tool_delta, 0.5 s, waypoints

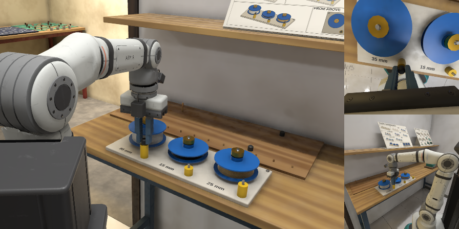R -62 378 745, 0 100 0, 95 0 -32, 15. Base. Camera 438, 1 38 92, 100 -3 0

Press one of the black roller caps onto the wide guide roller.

R501500497500499500514 B500500500
